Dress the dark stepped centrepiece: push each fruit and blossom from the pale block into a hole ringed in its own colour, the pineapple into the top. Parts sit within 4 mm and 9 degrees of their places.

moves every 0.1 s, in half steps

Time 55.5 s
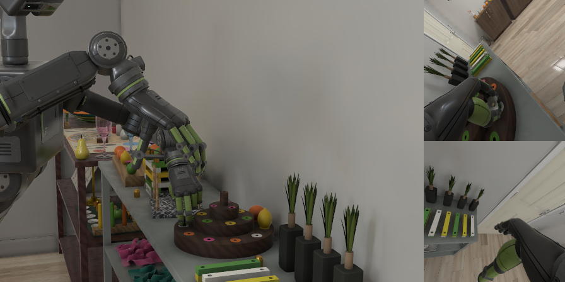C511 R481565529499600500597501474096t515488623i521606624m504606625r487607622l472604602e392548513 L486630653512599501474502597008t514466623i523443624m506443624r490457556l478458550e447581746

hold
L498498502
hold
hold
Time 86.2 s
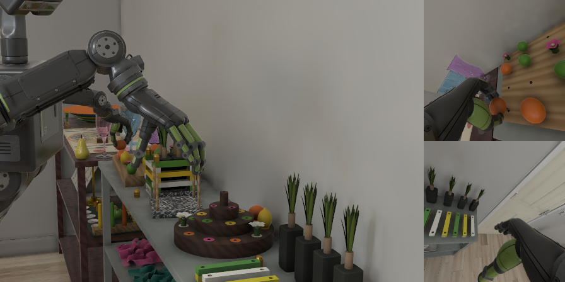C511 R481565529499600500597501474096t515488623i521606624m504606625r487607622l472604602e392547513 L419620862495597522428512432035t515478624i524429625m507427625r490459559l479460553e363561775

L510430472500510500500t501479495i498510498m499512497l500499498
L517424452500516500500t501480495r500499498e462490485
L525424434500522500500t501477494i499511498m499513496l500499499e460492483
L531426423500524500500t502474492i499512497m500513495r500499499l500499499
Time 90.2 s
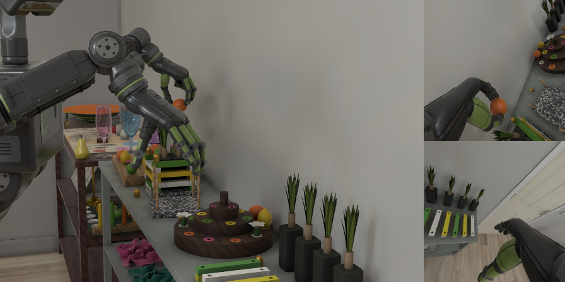C511 R481565529499600500597501474096t515488623i521606624m504606625r487607622l472604602e392548513 L480564737516597516404512526035t515479625i523429625m507428626r490457555l478458551e393546781

L518526396498516500500
L514528396498516498500
Re500502500 L512530396500516498500e582504483
L510530398500516500500
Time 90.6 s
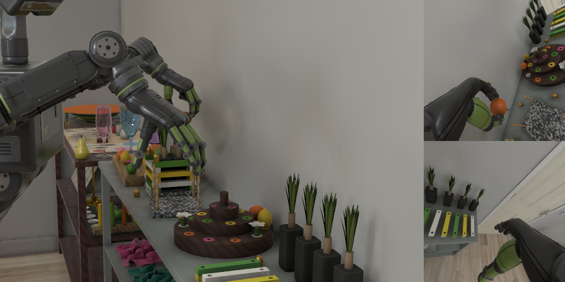C511 R481565529499600500597501474096t515488623i521606624m504606625r487607622l472604602e392548513 L484571714518597514408512537035t515479625i523429625m507428626r490457555l478458551e410548778

L508530398500516500500
L506536396498514500500
L506534398498514500500
L506536398500514500500
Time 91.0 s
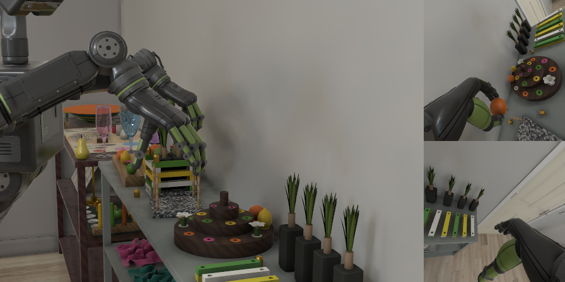C511 R481565529499600500597501474096t515488623i521606624m504606625r487607622l472604602e392548513 L486578692519598511412512547035t515479625i523429625m507428626r490457555l478458551e430551770

L506538400500512498500e585514439
L502540400500512500500e581518431
L502540402500514500500t502480496e573524427
L502544402498514500500t502481496m499510497e565528423
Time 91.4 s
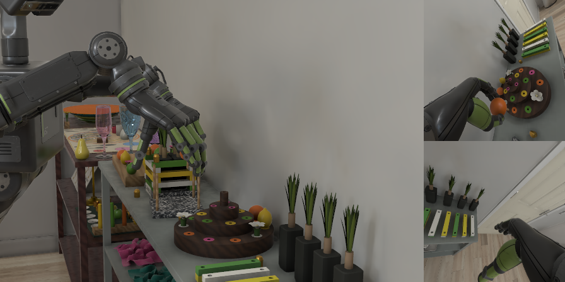C511 R481565529499600500597501474096t515488623i521606624m504606625r487607622l472604602e392548513 L488588670520597510417511555035t515479625i523429625m507428626r490457555l478458551e448555756

L502544402498512498500
L500548406498512498500t502478494i499510497m499511496
L500552408498512498500t502476493i499511497m500512495
L499556416500510500500t502475493m500513495
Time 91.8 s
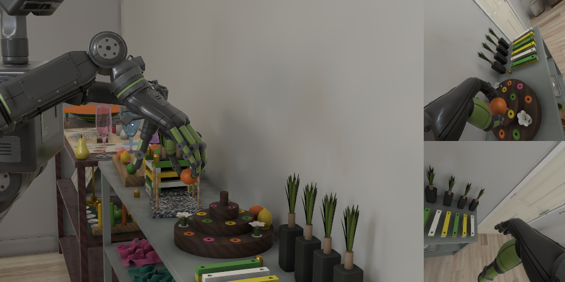C511 R481565529499600500597501474096t515488623i521606624m504606625r487607622l472604602e392548513 L489599649521597508422512562035t516478625i524429625m506428625r490457555l478458551e459563739

L499558426500510500500t502474492i499512497
L499558444t502473492m500514495
L499552466498504498500e505526470
L498544484t501477493i498511497m500512496
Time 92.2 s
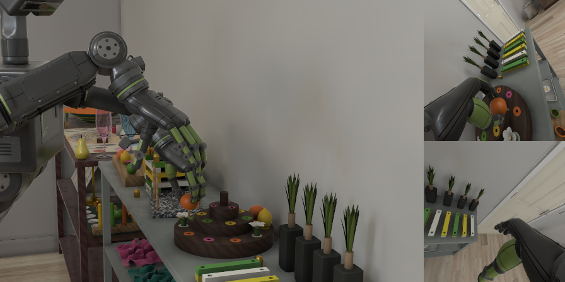C511 R481565529499600500597501474096t515488623i521606624m504606625r487607622l472604602e392548513 L490611638522597507425512565034t516478625i524429625m506428625r490457555l478458551e462570728

L498532496t501480495i498509498m500511497
L496522502t500481496i499508498m500510497
L498512502
L498506502
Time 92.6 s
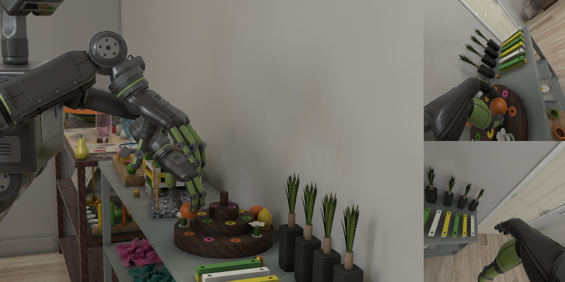C511 R481565529499600500597501474096t515488623i521606624m504606625r487607622l472604602e392548513 L489616637522597507425512565035t515479625i524430625m507428625r490457555l478458551e462573727

hold
hold
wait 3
L498496504
hold
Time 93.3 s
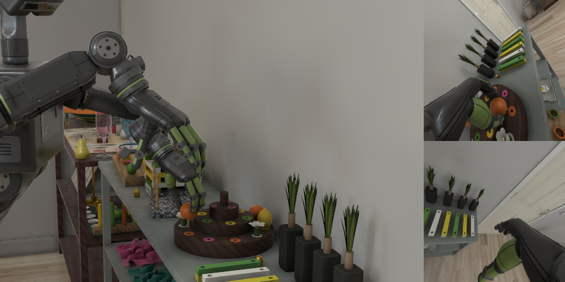C511 R481565529499600500597501474096t515488623i521606624m504606625r487607622l472604602e392548513 L489616637522597507425512565035t515479625i524430625m507428625r490457555l478458551e461573727

Lt502482495
hold
hold
L498500502t501479495
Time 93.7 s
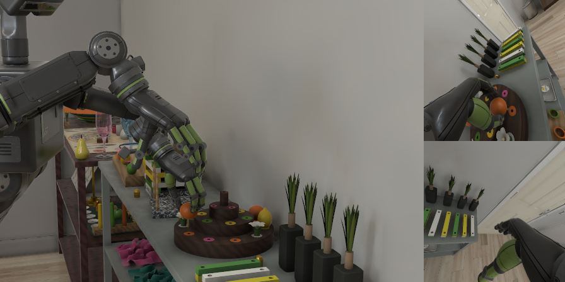C511 R481565529499600500597501474096t515488623i521606624m504606625r487607622l472604602e392548513 L489616637522597507425512565035t516479624i524429625m507428625r490457555l478458551e461573727

L498504502t501477495i498510498m499512497
L500508502t501476494m499512496
L500508502502500500500
L500508502t501478495
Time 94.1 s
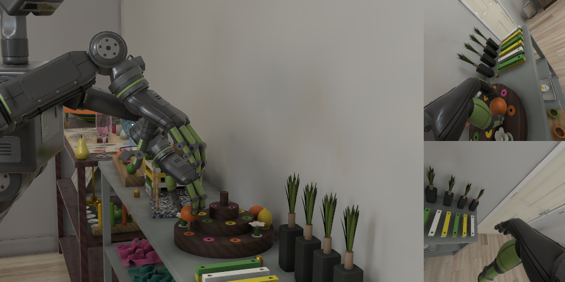C511 R481565529499600500597501474096t515488623i521606624m504606625r487607622l472604602e392548513 L490618637522597508425512565035t516478624i523429625m506428625r490457555l478458551e461574727

L498508502t501479495m500511496
L498510504i499510498
L498510504t501480495i499509498
L498510502t500480495m500510497
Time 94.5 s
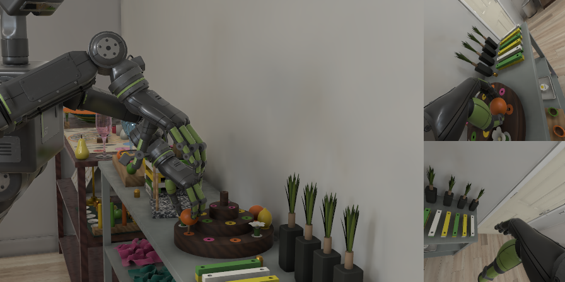C511 R481565529499600500597501474096t515488623i521606624m504606625r487607622l472604602e392548513 L490620638522597508425511565035t516479625i524429625m506429625r490457555l478458551e461575727

L498508500t500481495
L498508500
L498508500i499508498
L496510502
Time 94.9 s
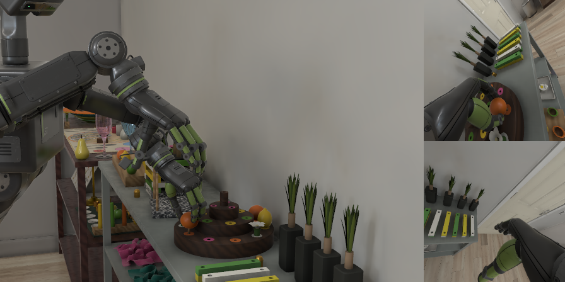C511 R481565529499600500597501474096t515488623i521606624m504606625r487607622l472604602e392548513 L490622637522597508425512565035t515479624i524429625m506428625r490457555l478458551e460577727

L496510502i499509498
L498510502t501480495
L498510502
L498510502
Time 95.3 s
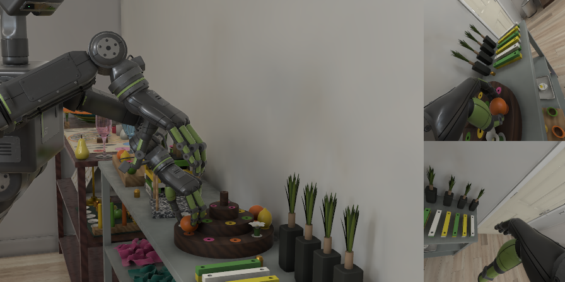C511 R481565529499600500597501474096t515488623i521606624m504606625r487607622l472604602e392548513 L490625637522597508425512565035t515479624i524429625m506428625r490457555l478458551e460578727

L498512504
L498510502
L498510502t501478495i499510498m500512496
L498510504t501475493i499511497m500513495
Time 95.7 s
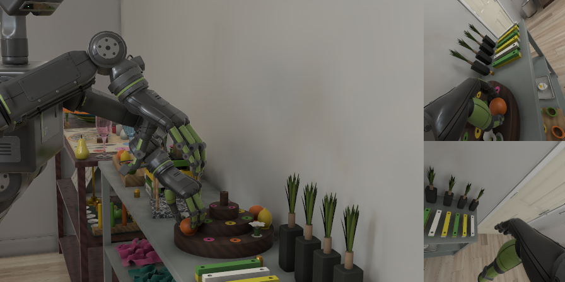C511 R481565529499600500597501474096t515488623i521606624m504606625r487607622l472604602e392548513 L489626637522597507425512565035t515479624i524430625m506428625r490457555l478458551e459579727

L498510504500500500500t502472492i499512497m500514495
L500498502t502471491i498513496m500515495
Li498513497
hold
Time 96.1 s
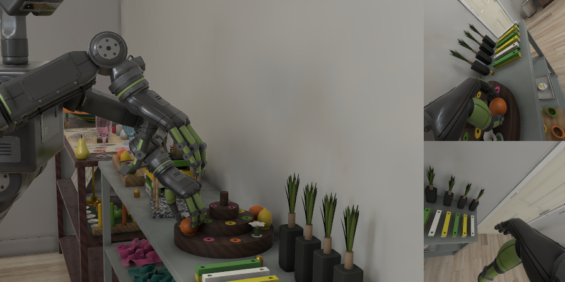C511 R481565529499600500597501474096t515488623i521606624m504606625r487607622l472604602e392548513 L489626637522597508425512565034t515479624i524430625m506429625r490457555l478458551e459579727

hold
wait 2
L498498504t501485497i499507499m500508498
L498498504500498500500t500501500i500501500m500501500
Lt500502500i500498500m500498500
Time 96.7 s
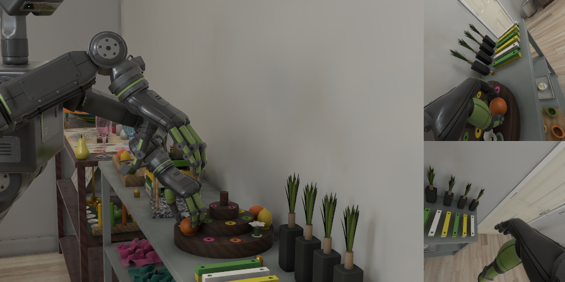C511 R481565529499600500597501474096t515488623i521606624m504606625r487607622l472604602e392548513 L489626637522597508425512565036t515479625i524429626m506428625r490457555l478458551e459579727

Lt500504500i500496500m500496500
Lt500507500i500492500m500492500r500501502l500501501
L500496502i500492500m500492500r500502506l501503503
L500488502t500504500i500496500m500496500r500501504l501502505
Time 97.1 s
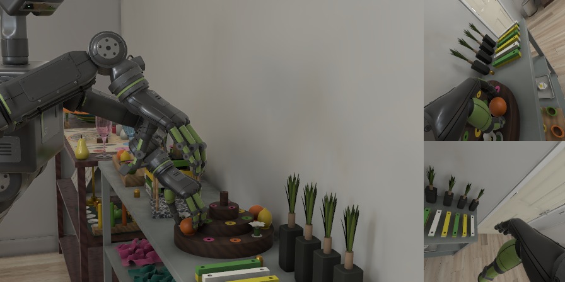C511 R481565529499600500597501474096t515488623i521606624m504606625r487607622l472604602e392548513 L489626637522597508424512564047t515484625i524423626m506422625r490458557l478459551e459579727

L500476502t500501500m500501500r500503504
L498464502t500499500m500502500r500501505l500500502
L498454504l500500502
L500440514
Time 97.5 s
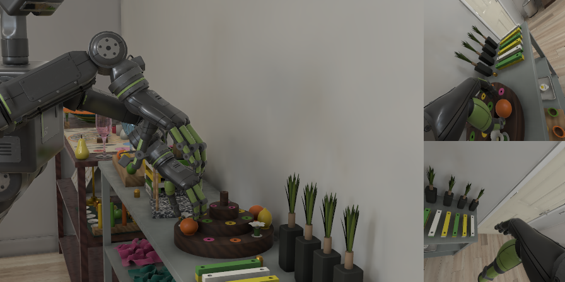C511 R481565529499600500597501474096t515488623i521606624m504606625r487607622l472604602e392548513 L489619638522597508424512564051t515486625i524421626m506421625r490460564l478461556e460576727

L501428530500498500500r500500502l500500502
L499424554498496500500e497450544
L501426576498494502500r500500501l500500502
L500434592500492502500
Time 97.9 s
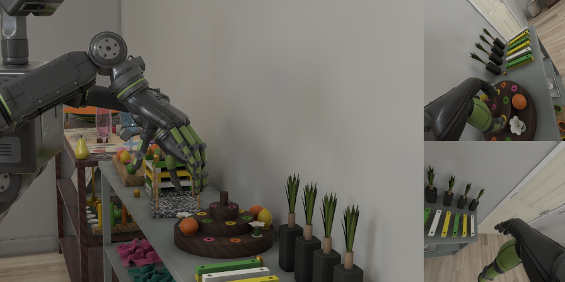C511 R481565529499600500597501474096t515488623i521606624m504606625r487607622l472604602e392548513 L490604648521597507423512562050t515486625i524421626m506421625r490460566l478461558e459567737

L498442600500492502500
L496450604500494502500l501500501
L494454606500494502500
L492456606500494500500
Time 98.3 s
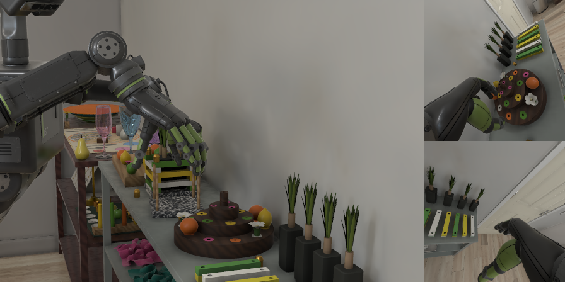C511 R481565529499600500597501474096t515488623i521606624m504606625r487607622l472604602e392548513 L489593670520598508420512558050t515486625i524421626m506421625r490460566l479461560e448560756

L490460608500494500500e415464579
L486462608498494502500
L484464608498492502500
L480468610500492502500
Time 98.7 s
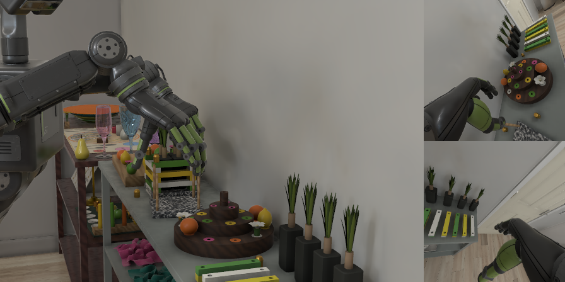C511 R481565529499600500597501474096t515488623i521606624m504606625r487607622l472604602e392547513 L486585693519598508417512554050t515486625i524421626m506421625r490460566l479461560e427553772

L478468608500494502500
L474468608500494502500
L468468605500494502500
L460470603500494500500
